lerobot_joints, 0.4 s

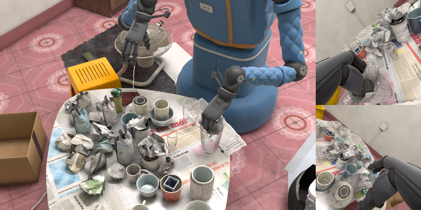R joints 59 26 -33 136 20 -116 47, 574 -162 298, 0 0 -100, 100 0 0, 96, tips 17 -13 122, 29 106 123, 6 107 125, -18 107 121. L joints 40 27 -26 112 17 -75 24, 632 199 131, 0 -1 -100, -98 18 0, 5, tips 17 -36 123, 24 -57 125, 6 -57 125, -14 -59 122. Torso joints 15. Camera 1549 602 1160, -60 -42 -68, -55 83 -3
{"right_j1.pos": 59.3, "right_j2.pos": 25.7, "right_j3.pos": -33.1, "right_j4.pos": 136.3, "right_j5.pos": 20.4, "right_j6.pos": -115.7, "right_j7.pos": 46.5, "right_grip.pos": 100, "right_thumb_x.pos": 16.9, "right_thumb_y.pos": -12.6, "right_thumb_z.pos": 122.0, "right_index_x.pos": 29.1, "right_index_y.pos": 106.0, "right_index_z.pos": 123.5, "right_middle_x.pos": 5.6, "right_middle_y.pos": 106.9, "right_middle_z.pos": 124.6, "right_ring_x.pos": -18.0, "right_ring_y.pos": 106.8, "right_ring_z.pos": 121.1, "left_j1.pos": 40.5, "left_j2.pos": 27.4, "left_j3.pos": -26.4, "left_j4.pos": 112.4, "left_j5.pos": 17.2, "left_j6.pos": -75.3, "left_j7.pos": 24.3, "left_grip.pos": 5, "left_thumb_x.pos": 16.9, "left_thumb_y.pos": -36.0, "left_thumb_z.pos": 123.0, "left_index_x.pos": 24.3, "left_index_y.pos": -56.6, "left_index_z.pos": 124.9, "left_middle_x.pos": 5.6, "left_middle_y.pos": -57.4, "left_middle_z.pos": 124.6, "left_ring_x.pos": -13.6, "left_ring_y.pos": -58.7, "left_ring_z.pos": 122.0, "t1.pos": 14.8}

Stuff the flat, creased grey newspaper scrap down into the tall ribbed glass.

{"right_j1.pos": 59.3, "right_j2.pos": 25.7, "right_j3.pos": -33.1, "right_j4.pos": 136.4, "right_j5.pos": 20.4, "right_j6.pos": -115.7, "right_j7.pos": 46.5, "right_grip.pos": 100, "right_thumb_x.pos": 16.8, "right_thumb_y.pos": -12.6, "right_thumb_z.pos": 122.0, "right_index_x.pos": 29.1, "right_index_y.pos": 105.9, "right_index_z.pos": 123.5, "right_middle_x.pos": 5.6, "right_middle_y.pos": 106.9, "right_middle_z.pos": 124.6, "right_ring_x.pos": -18.0, "right_ring_y.pos": 106.8, "right_ring_z.pos": 121.1, "left_j1.pos": 42.2, "left_j2.pos": 27.8, "left_j3.pos": -25.6, "left_j4.pos": 115.1, "left_j5.pos": 18.6, "left_j6.pos": -79.2, "left_j7.pos": 24.4, "left_grip.pos": 22, "left_thumb_x.pos": 16.8, "left_thumb_y.pos": -28.5, "left_thumb_z.pos": 123.7, "left_index_x.pos": 25.3, "left_index_y.pos": -64.8, "left_index_z.pos": 124.6, "left_middle_x.pos": 5.6, "left_middle_y.pos": -65.2, "left_middle_z.pos": 124.6, "left_ring_x.pos": -14.2, "left_ring_y.pos": -65.9, "left_ring_z.pos": 121.2, "t1.pos": 15.0}
